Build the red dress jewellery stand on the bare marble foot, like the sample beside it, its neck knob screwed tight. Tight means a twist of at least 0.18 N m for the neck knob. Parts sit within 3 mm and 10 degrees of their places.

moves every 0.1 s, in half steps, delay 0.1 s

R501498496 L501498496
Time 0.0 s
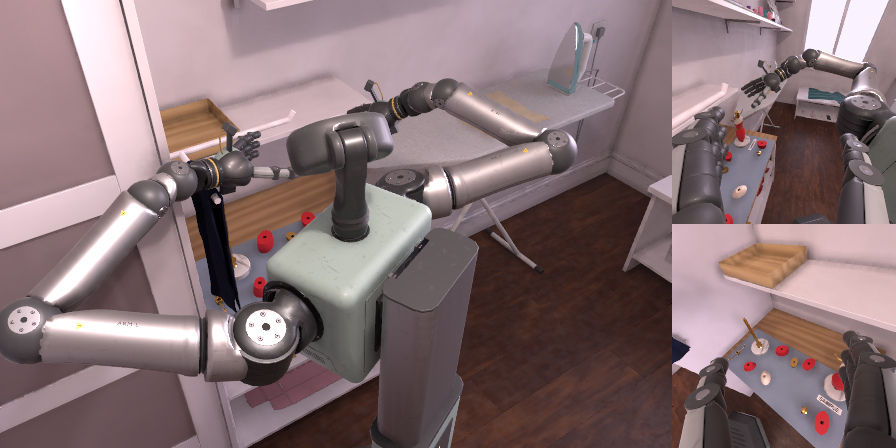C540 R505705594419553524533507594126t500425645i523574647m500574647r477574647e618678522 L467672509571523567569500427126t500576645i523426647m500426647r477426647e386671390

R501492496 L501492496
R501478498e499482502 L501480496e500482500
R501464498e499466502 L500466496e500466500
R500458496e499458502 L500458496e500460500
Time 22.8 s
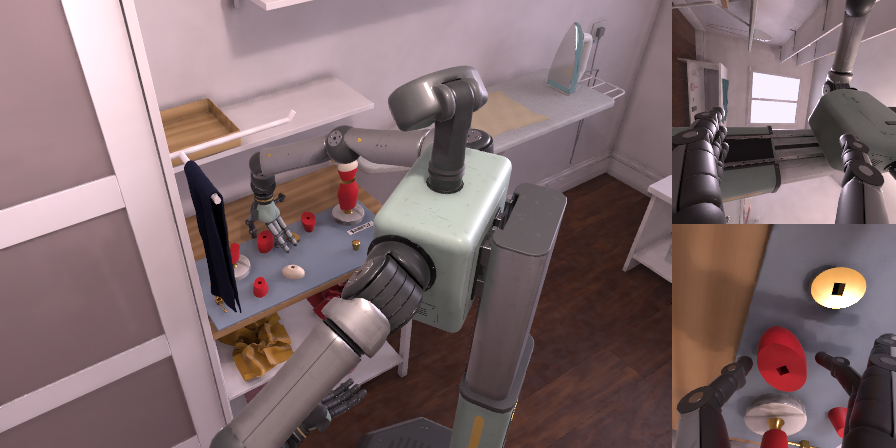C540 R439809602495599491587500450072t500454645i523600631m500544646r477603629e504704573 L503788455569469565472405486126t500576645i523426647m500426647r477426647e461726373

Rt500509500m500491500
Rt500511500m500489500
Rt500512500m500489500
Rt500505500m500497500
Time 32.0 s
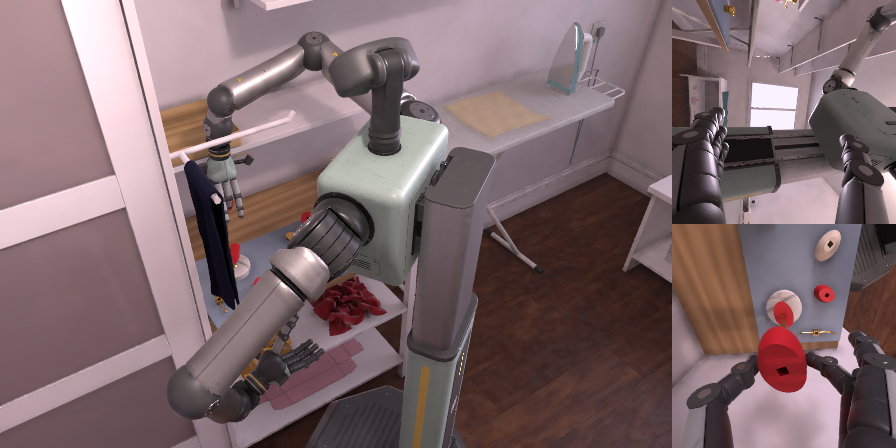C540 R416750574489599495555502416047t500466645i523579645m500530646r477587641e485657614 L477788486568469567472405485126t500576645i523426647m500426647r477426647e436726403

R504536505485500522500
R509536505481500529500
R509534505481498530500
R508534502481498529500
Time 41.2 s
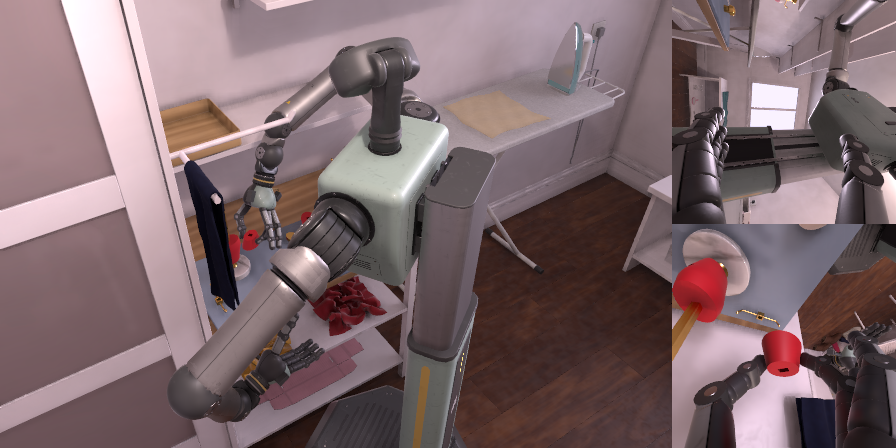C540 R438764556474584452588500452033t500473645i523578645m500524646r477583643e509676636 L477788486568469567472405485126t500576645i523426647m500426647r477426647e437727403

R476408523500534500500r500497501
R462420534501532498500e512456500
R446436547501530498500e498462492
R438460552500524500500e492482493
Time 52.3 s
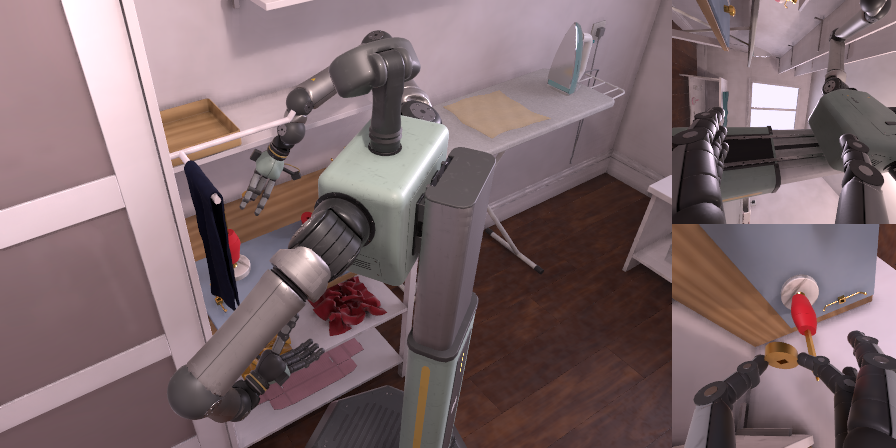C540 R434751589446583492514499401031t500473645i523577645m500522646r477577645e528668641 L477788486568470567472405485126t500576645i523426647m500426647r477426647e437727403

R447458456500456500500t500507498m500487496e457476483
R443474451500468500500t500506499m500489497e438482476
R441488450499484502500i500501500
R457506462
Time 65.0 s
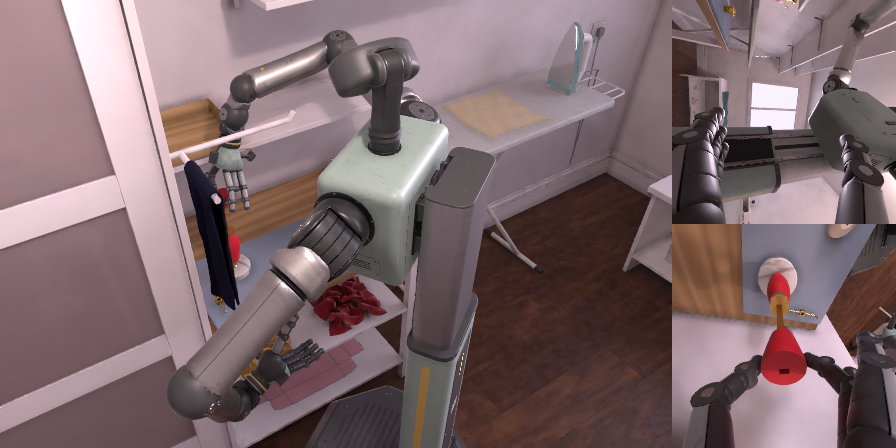C540 R416745575476592468576497435039t500470644i523586642m500527646r477578645e501662628 L477788486568469567472405485126t500576645i523426647m500426647r477426647e437727403

R501530503500498500500
R500534500
R503546499
R503556499
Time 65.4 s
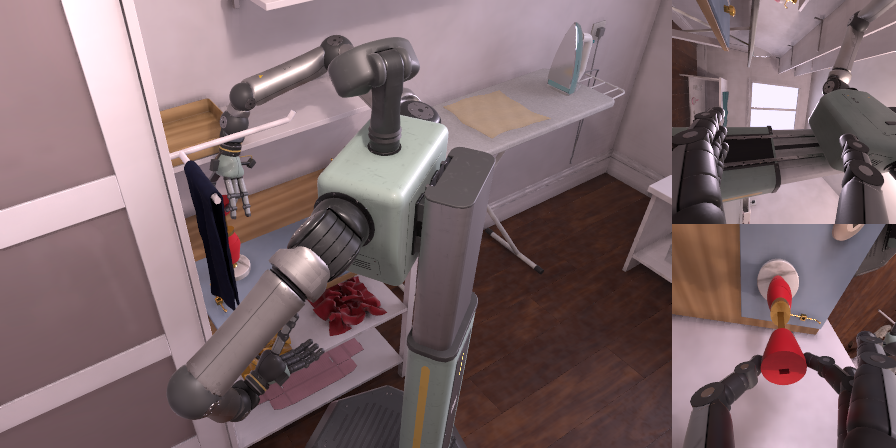C540 R416753575477592467577497436039t500470644i523586642m500527646r477578645e499666628 L477788486568469567472405485126t500576645i523426647m500426647r477426647e437727403

R501558498
R500552500e487524495
R503540499
R504528500
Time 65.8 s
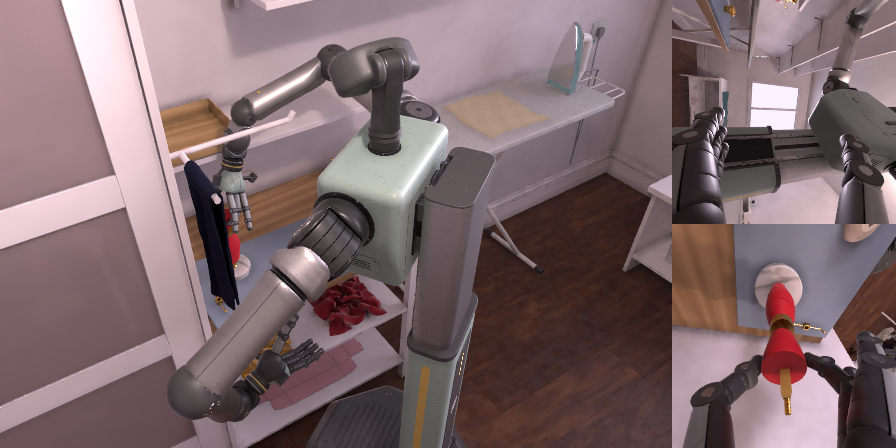C540 R416765575477592467577497436039t500470644i523586642m500527646r477578645e497672628 L477788486568469567472405485126t500576645i523426647m500426647r477426647e437727403

R504512500
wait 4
Rt500508498m500488497
R502498501t500499500m500499500
Rm500501500
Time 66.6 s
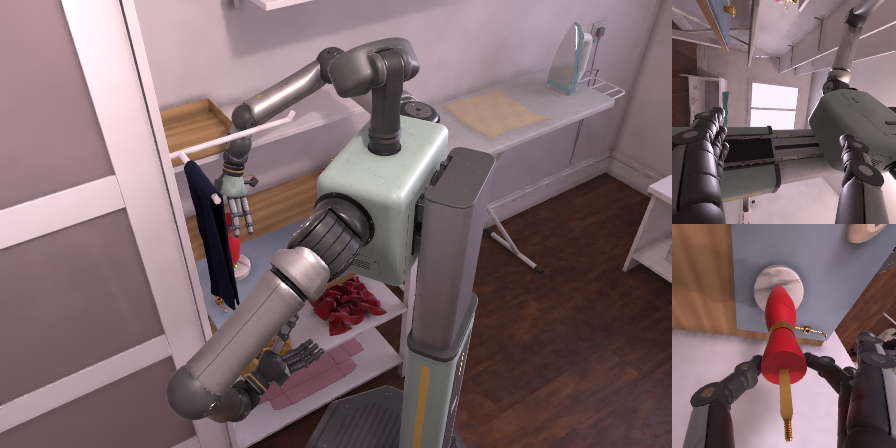C540 R416768575477592467577497436040t500470644i523586642m500528646r477578645e497674628 L477788486568469567472405485126t500576645i523426647m500426647r477426647e437727403

hold
Rt500499500
Rm500501500
Rt500495500i500501499m500504500r500502499
R505498503t500490500i500509494m500510500r500513493
R519500515503504502500i500510493r500516491
R532502529507508504500i500510493r500515491
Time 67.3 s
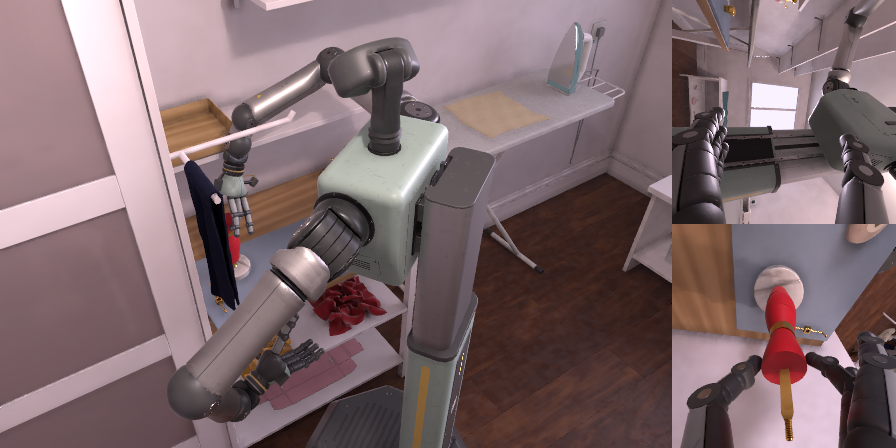C540 R416768575477592467577497436051t500465645i523588641m500534646r477581644e497674628 L477788486568469567472405485126t500576645i523426647m500426647r477426647e437727403

R540510532508520502500i500507494r500512491
R539516524510530499500i500507494r500510492
R538520510507534495500
R539522499507536492500
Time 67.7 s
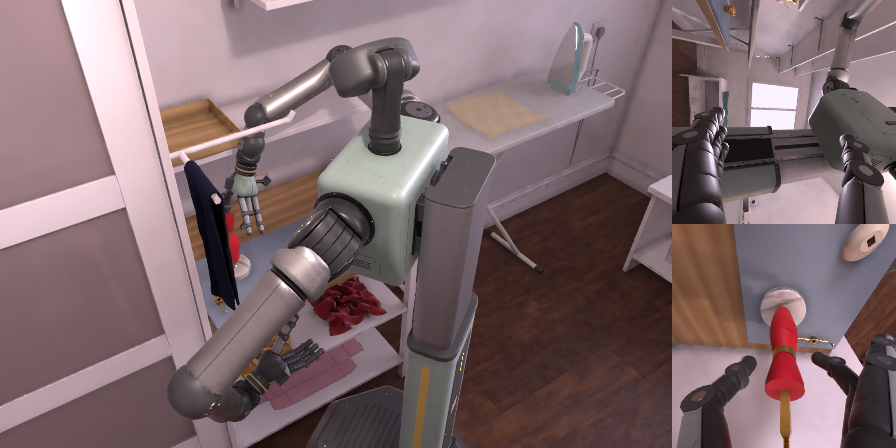C540 R423770581472593477567502426063t500459645i523597634m500540646r477598633e503675632 L477787486568470567472405485126t500576645i523426647m500426647r477426647e437727403

R541524493505536491500e491506495
R543526490503536490500i500504496r500501499e488502493
R544526488502534488500e484508491
R546528484501534487500
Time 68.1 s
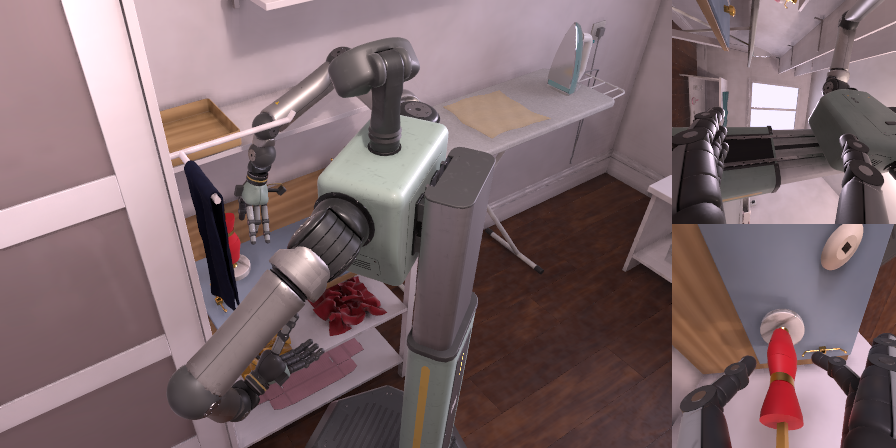C540 R432776580473596488545501411063t500459645i523599632m500540646r477602630e503676633 L477788486568469567472405485126t500576645i523426647m500426647r477426647e437727403

R545526482499534486500
R548526481500534484500
R550528480500534484500
R550528480502534485500
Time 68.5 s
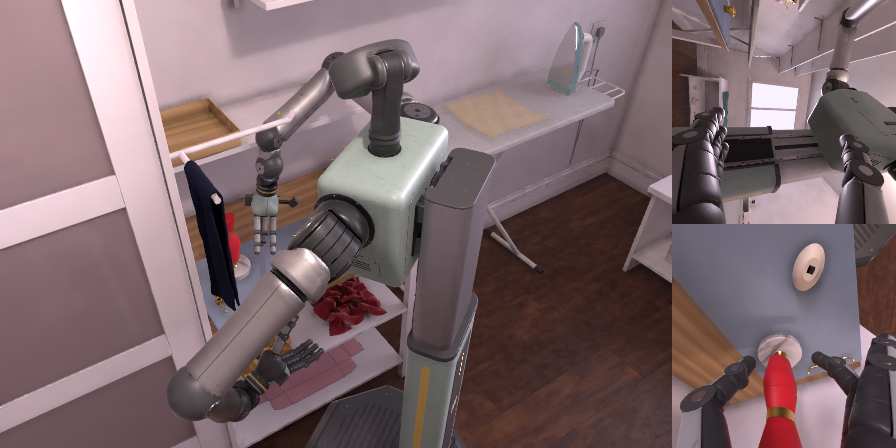C540 R442782577482598494520497402063t500459645i523598633m500540646r477602629e500679631 L477787486568470567472405485126t500576645i523426647m500426647r477426647e436727402

R550528480502534485500
R548530481500534484500
R553538479500530484500e482526487
R557542480499526486500e486530488
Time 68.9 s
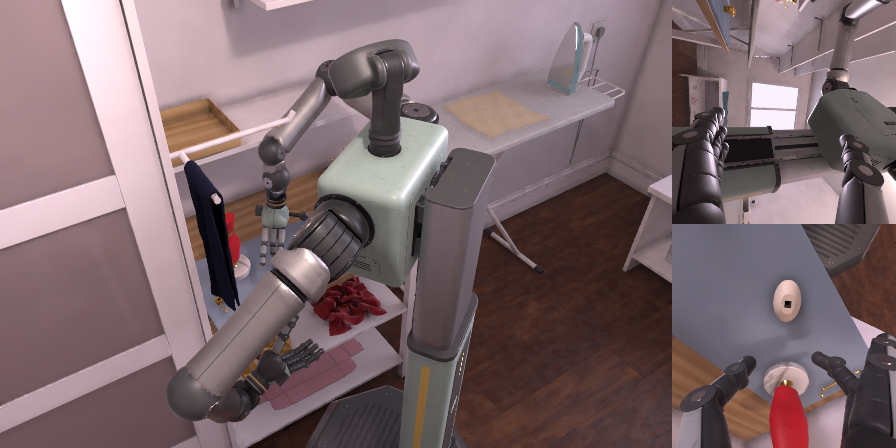C540 R453789572492600498493497400063t500459645i523598633m500540646r477602629e496684628 L477788486568469567472405485126t500576645i523426647m500426647r477426647e436727402

R547542485500516491500e494530494
R534538492e499528497
R518520496498500499500e501514498
R507506499
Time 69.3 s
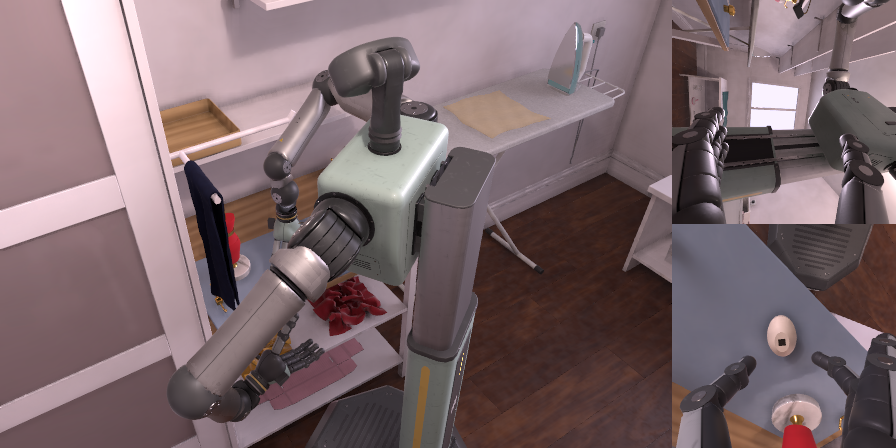C540 R462798569499600498480498402063t500459645i523598633m500540646r477602629e494690626 L477787486568469567472405485126t500576645i523426647m500426647r477426647e437726403

hold
hold
R502516501
R502534501
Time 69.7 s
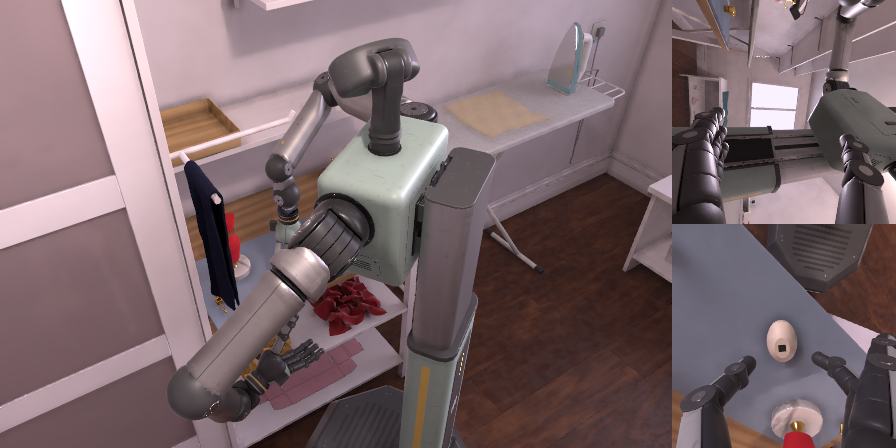C540 R463799569500600498481498402063t500459645i523598633m500540646r477602629e494691627 L477788486568469567472405485126t500576645i523426647m500426647r477426647e437727403

R503544499
R504544500
R504538500
R504526500
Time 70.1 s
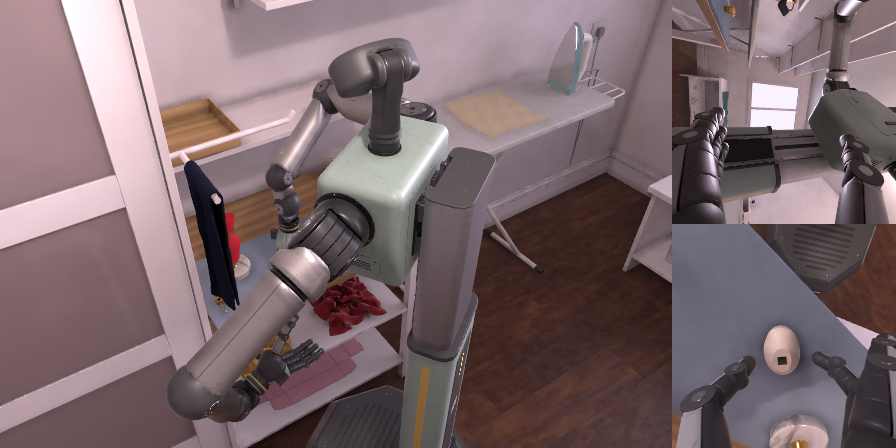C540 R463808569500600497481498402063t500459645i523598633m500540646r477602629e494697625 L477788486568469567472405485126t500576645i523426647m500426647r477426647e437727403

R503514499
R503502499
R502500501
hold
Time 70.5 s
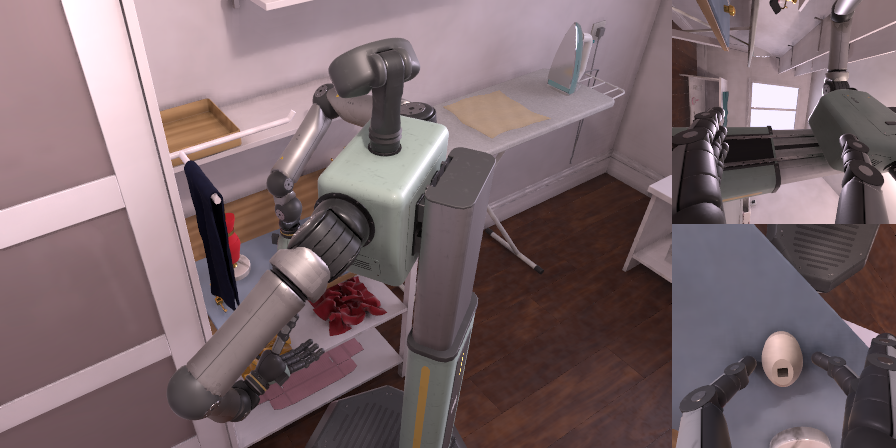C540 R463812569500600498481498402063t500458644i523598633m500540646r477602629e494699625 L477788486568469567472405485126t500576645i523426647m500426647r477426647e437727403

Rt500502500m500498500
R502504501t500505500m500495500
R500508500t500509500m500491500
Rt500511500m500489500
Rt500512500m500489500
Rt500512500m500495500
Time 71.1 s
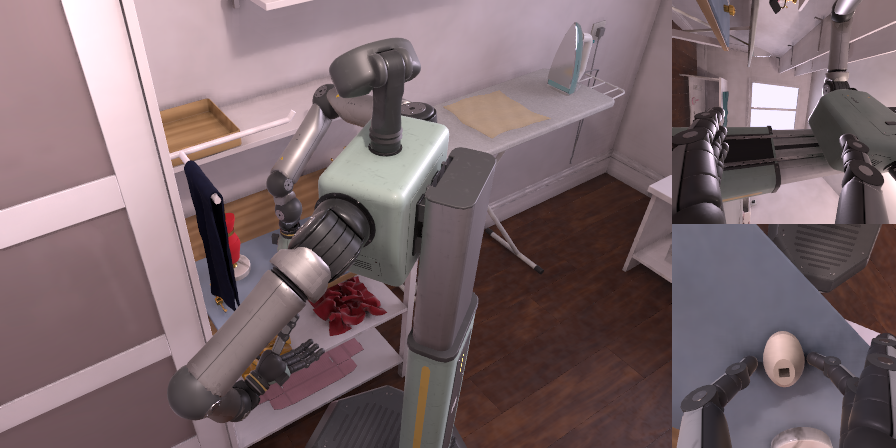C540 R463812569500600499481499402056t500460644i523598633m500534646r477602629e493699624 L477788486568469567472405485126t500576645i523426647m500426647r477426647e437727403

Rt500512500m500495500
Rt500512500m500495500
hold
R500510496m500495500
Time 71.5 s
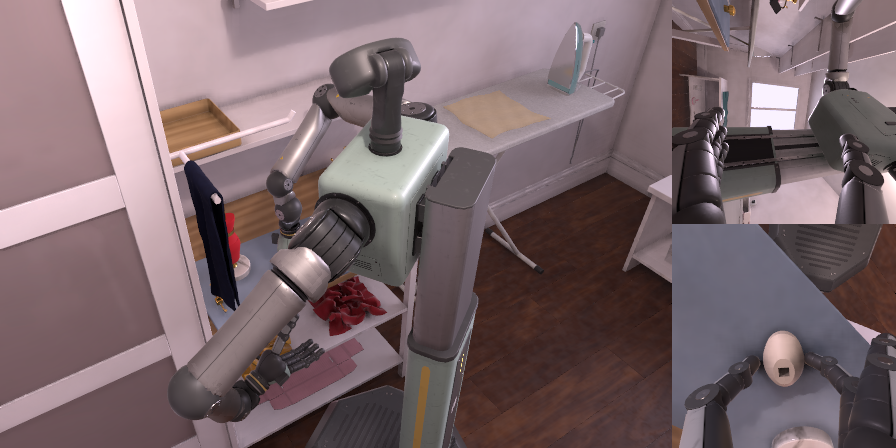C540 R463812570500600499480499402051t500462645i523598633m500531647r477602629e493699624 L477788486568469567472405485126t500576645i523426647m500426647r477426647e437727403

R500506496m500494500
R500490496
R499472497t500503499m500496499e503478506
R502474501t500503499i500502498m500489497r500497503
R504486500t500506498i500499501m500483495r500494505
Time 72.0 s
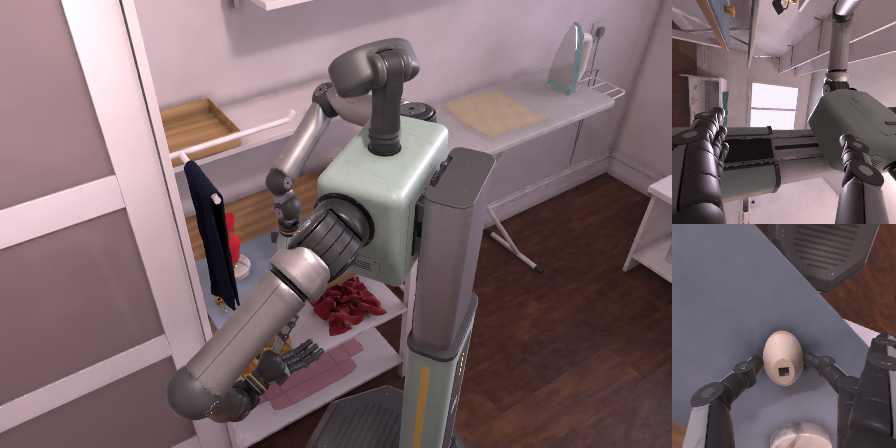C540 R463809569500600498481498402044t500468646i523598633m500529648r477602629e493697625 L477788486568469567472405485126t500576645i523426647m500426647r477426647e437727403

Rt500509498i500496503m500484495r500494505
Rt500511497i500495504r500494505
R500496500i500494504r500494505
R498474499i500494504r500493505
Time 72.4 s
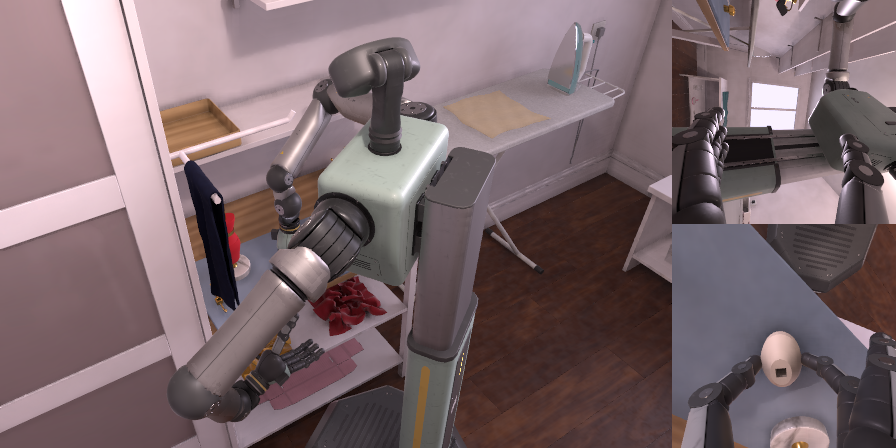C540 R463808569500600498481498402042t500466645i523595636m500526646r477597634e494696626 L477787486568469567472405485126t500576645i523426647m500426647r477426647e437727403

R496446500500498500500t500510498m500485496r500494504
R489422503500492500500i500495503
R480408503500482500500i500495503r500495503
R477414503500474500500e494438499 Le499502502
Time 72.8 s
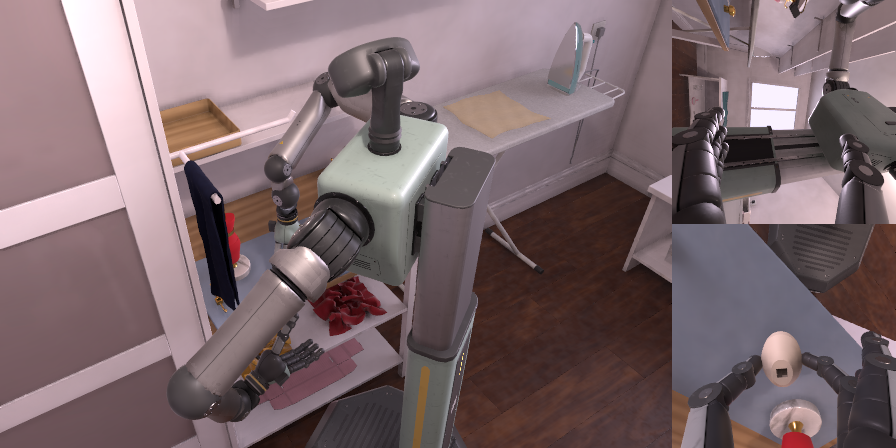C540 R461797569499600497483497401042t500467645i523588640m500527646r477589640e494690627 L477788486568469567472405485126t500576645i523426647m500426647r477426647e437727403

R472420505500468500500i500496502r500495503
R470428504498466499500
R469432506498466499500
R468434507500464500500i500497501r500498501
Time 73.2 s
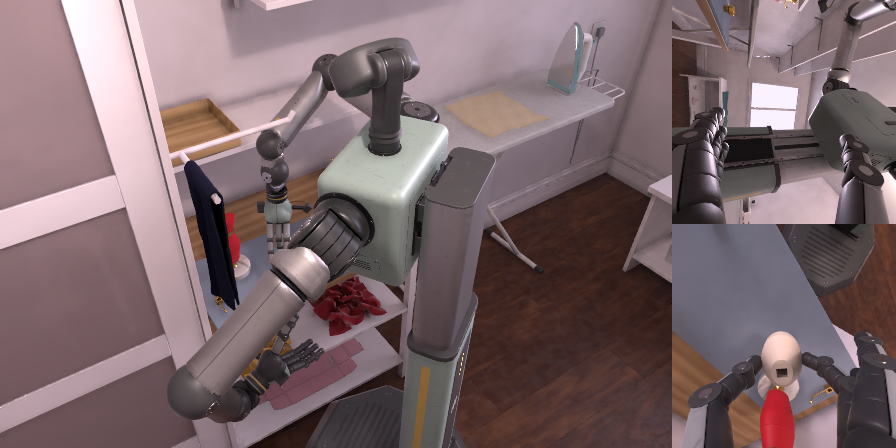C540 R456781570500600497503497400042t500467645i523584643m500527646r477585642e494677627 L477788486568469567472405485126t500576645i523426647m500426647r477426647e436727403

R467436509500464500500
R465440510498466499500i500497501
R462442511498466499500i500497501r500498501e494446483
R462444511499466502500e491432472
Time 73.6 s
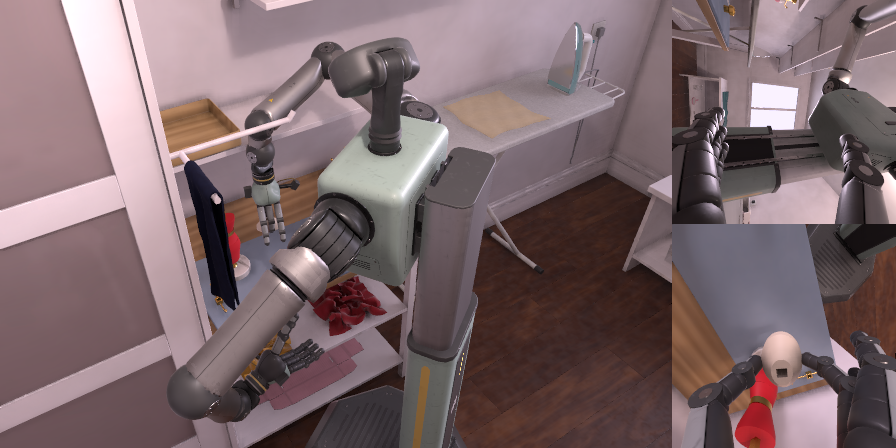C540 R448765572501600496533496406042t500467645i523580644m500527646r477583643e494668625 L477788486568469567472405485126t500576645i523426647m500426647r477426647e436727403

R459442507501464503500
R460444502502466501500
R458446501500466500500
R449448501500466500500
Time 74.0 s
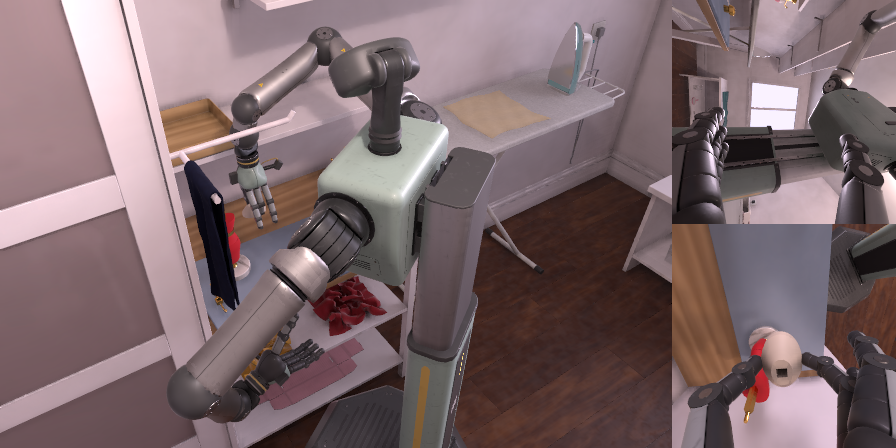C540 R438753573502600497557496418042t500467645i523578645m500527646r477582644e492656619 L477788486568469567472405485126t500576645i523426647m500426647r477426647e436727403

R440452500502468501500
R432468503501476503500
R428490505501484503500
R446512506
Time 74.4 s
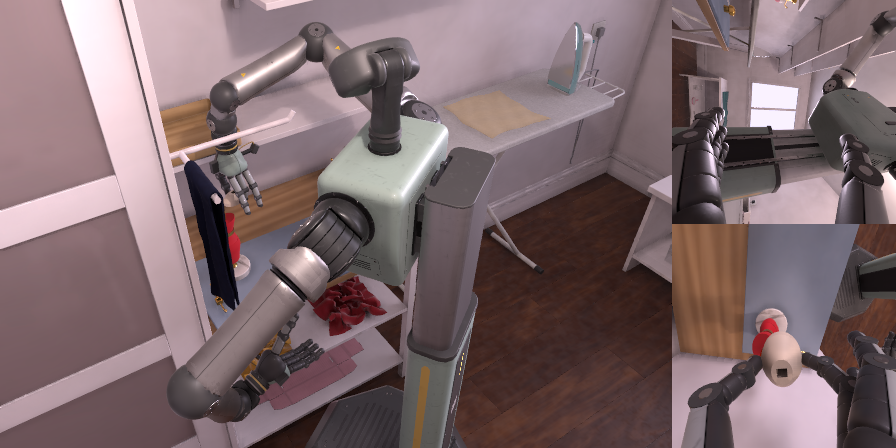C540 R425743574502600497574497433042t500467645i523578645m500527646r477581644e486650611 L477788486568469567472405485126t500576645i523426647m500426647r477426647e436727403

R470522504
R489520503
R501514503
R504510500
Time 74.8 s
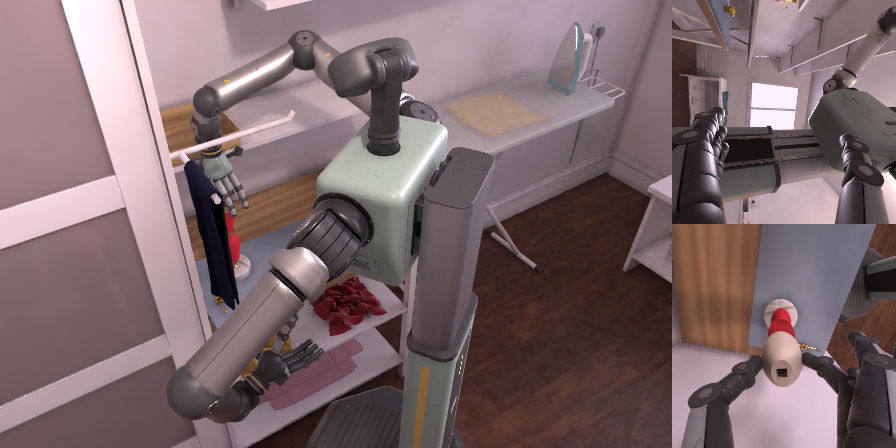C540 R416747575502600497576497435042t500467645i523578645m500527646r477581644e480653606 L477788486568469567472405485126t500576645i523426647m500426647r477426647e436726403

R504510500
hold
hold
hold
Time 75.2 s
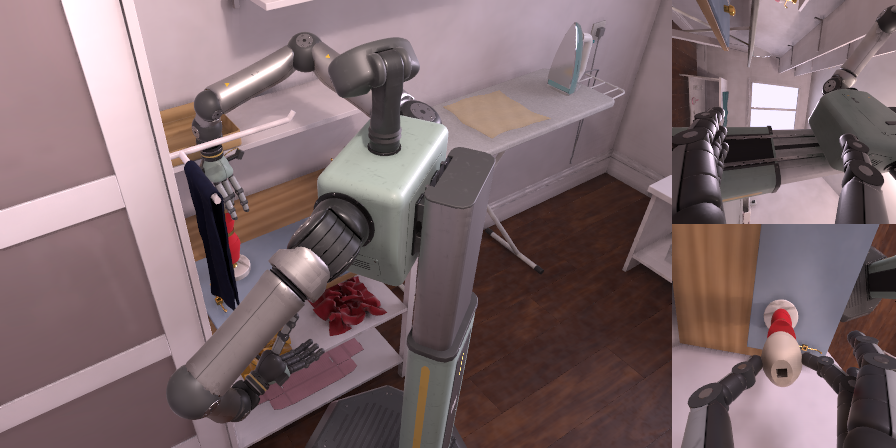C540 R416749575502600498576497435042t500467645i523578645m500527646r477581644e480655606 L477788486568469567472405485126t500576645i523426647m500426647r477426647e436726403

hold
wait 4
R506512501502498501500e498502496
R506526501501498503500e497508501
R506538501
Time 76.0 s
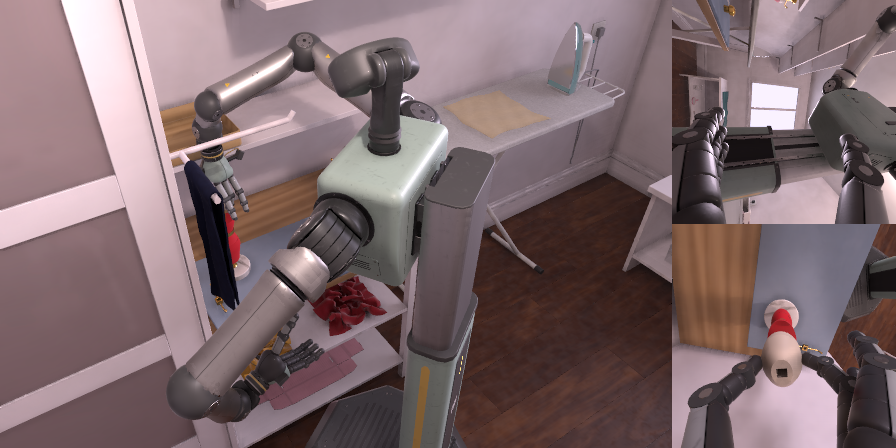C540 R416751575501600498577498436042t500467645i523578645m500527646r477581644e480655606 L477788486568469567472405485126t500576645i523426647m500426647r477426647e436727403

R503544502
R501542503
R502532501
R503518499
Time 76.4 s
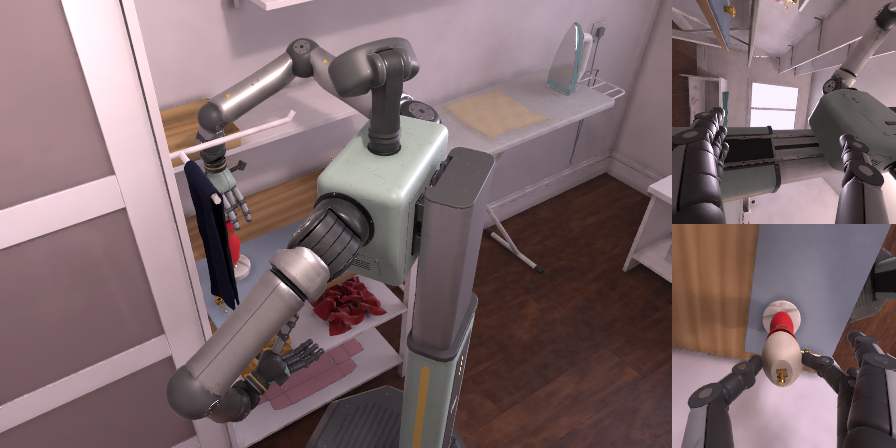C540 R417760575501600498577498436042t500467645i523578645m500527646r477581644e478659607 L477788486568469567472405485126t500576645i523426647m500426647r477426647e436726403

hold
R503500502
hold
Rt500507499m500488497
Rt500502499m500496499
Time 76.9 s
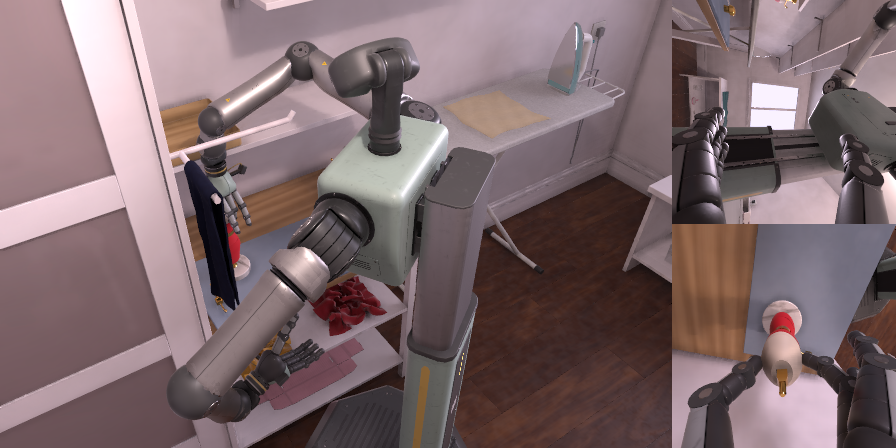C540 R417762575500600498577498436044t500466645i523578645m500528646r477581644e478661607 L477788486568469567472405485126t500576645i523426647m500426647r477426647e436726403

R504498500t500499500m500501500
hold
Rt500499500m500501500
Rt500499500
Rt500497500m500503500
Rt500494500i500508496m500508500r500507496
R502496504i500514492r500512492
R512480511499496506500t500497500i500514492r500516489
R523464520497490514500t500500501i500513492r500512491
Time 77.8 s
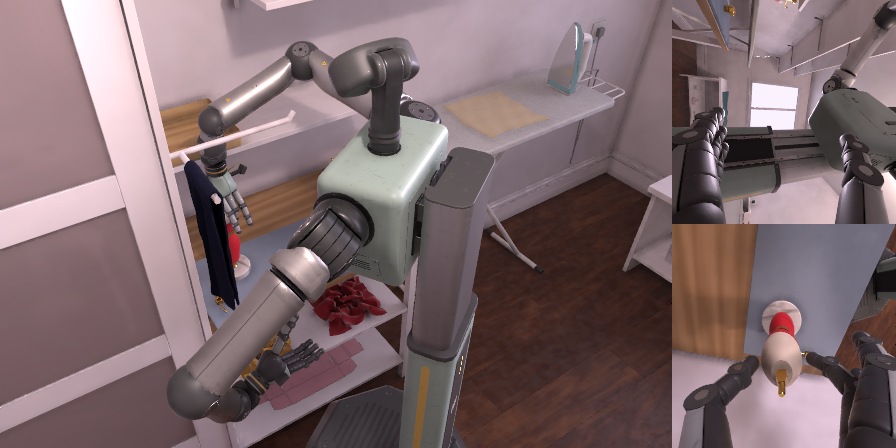C540 R417762575500600498577498436055t500461645i523584642m500534647r477587641e478661607 L477788486568469567472405485126t500576645i523426647m500426647r477426647e436726403

R542454528493482524500t500502500i500510494r500510493
R556456527492474530500i500508494r500506495
R568478513493472533500t500501500i500506495r500504497
R574508499496470535500
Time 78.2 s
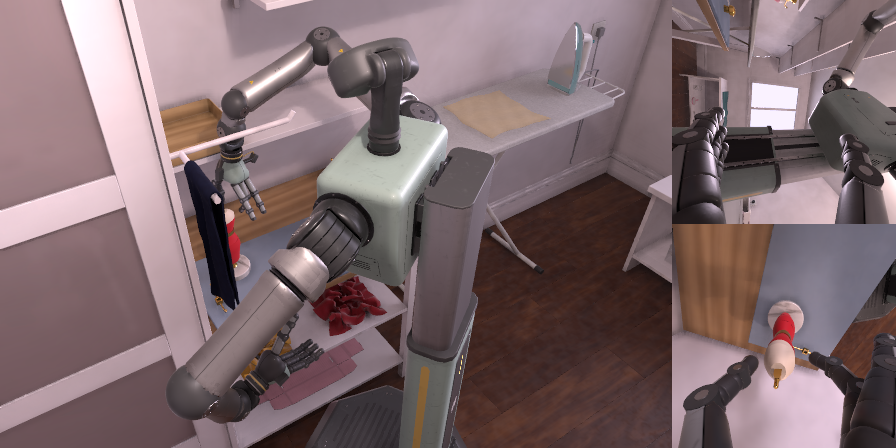C540 R424753580485599493584509446057t500461645i523598633m500536646r477601631e494656621 L477788486568469567472405485126t500576645i523426647m500426647r477426647e436726403

R573540484502470533500e579534556
R568564474507470532500e553546540
R559578465511470529500e528558527
R550586460513472526500e505570516
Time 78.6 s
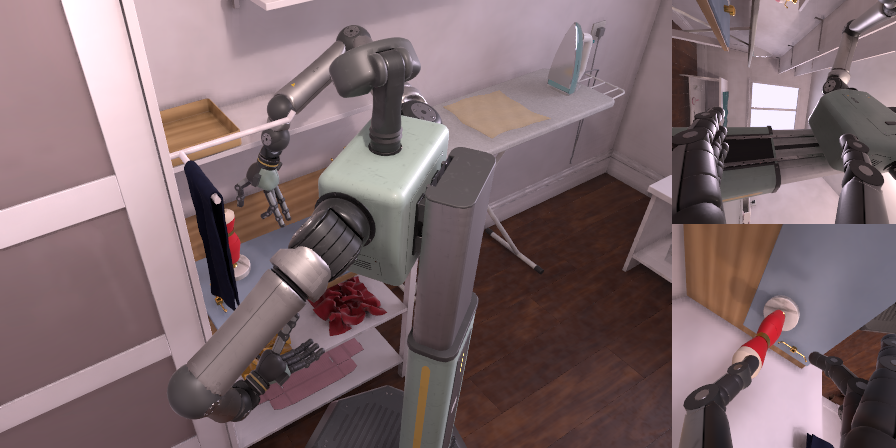C540 R439761577463592489589532467057t500462645i523602630m500536646r477603629e512663634 L477788486568470567472405485126t500576645i523426647m500426647r477426647e436727403

R539590455517476523500e489590507
R528592451520476521500e473604499
R515592444525474517500
R501586441528474511500e435594461
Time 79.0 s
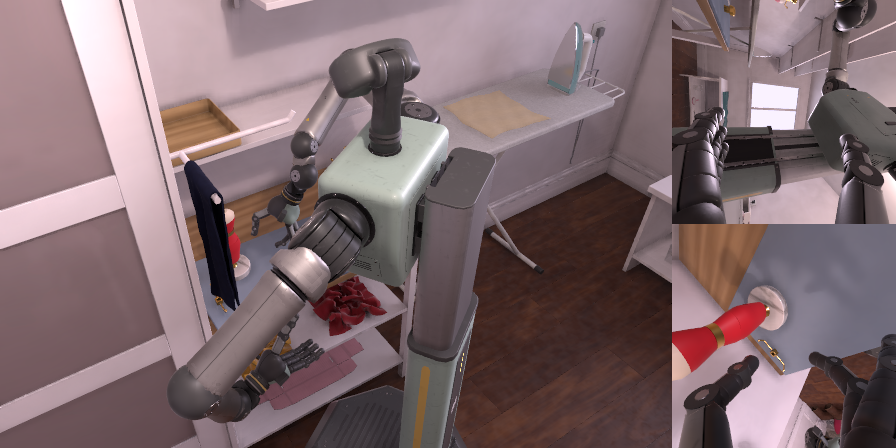C540 R447781567449586491586550490057t500462645i523602630m500536646r477602629e510682636 L477787486568470567472405485126t500576645i523426647m500426647r477426647e436727403

R480572429528472504500e415582438
R460554420528472495500e387554411
R445528414526474487500e377522384
R435508412522476478500
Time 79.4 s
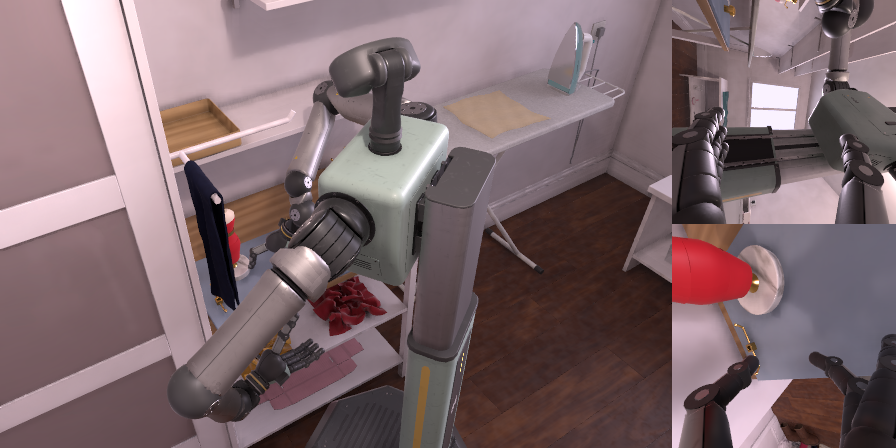C540 R443797552448585498583552520057t500462645i523602630m500536646r477602629e490698622 L477787486568470567472405485126t500576645i523426647m500426647r477426647e436727403

R429494423515476469500
R431488443507478463500
R433492464500482459500
R435500484494484458500
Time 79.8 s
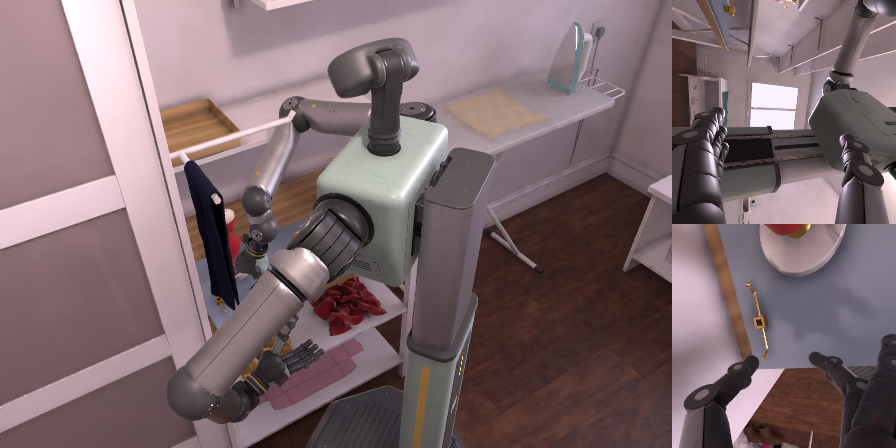C540 R430798537464593501586533539057t500462645i523602630m500536646r477602629e471696599 L477788486568469567472405485126t500576645i523426647m500426647r477426647e436726403

R441510510487486458500
R446520531483488461500
R457522540485490471500
R470518536489494480500
